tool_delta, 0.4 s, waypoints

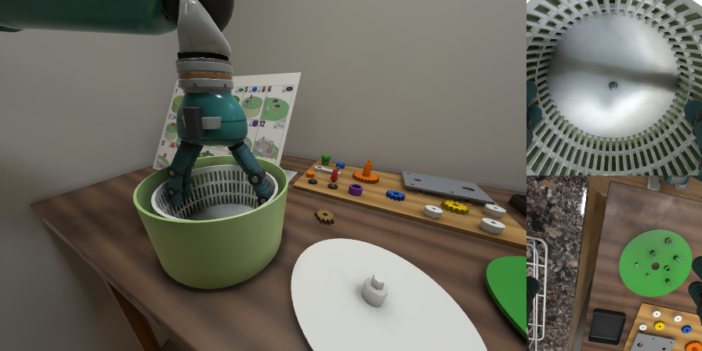R 433 -87 -63, -1 100 0, -97 -1 24, 126, tips 0 -73 146, 12 72 147, -12 72 147. L -64 142 228, 0 100 1, 97 0 -25, 123, tips 0 69 147, 12 -71 147, -12 -71 147. Base. Head 14 24. Camera 214, 0 41 91, 100 0 0

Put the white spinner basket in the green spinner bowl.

R480566538500500500469t500516500i500480500m500480500 L500501472500500500491t500498498i500506500m500507499
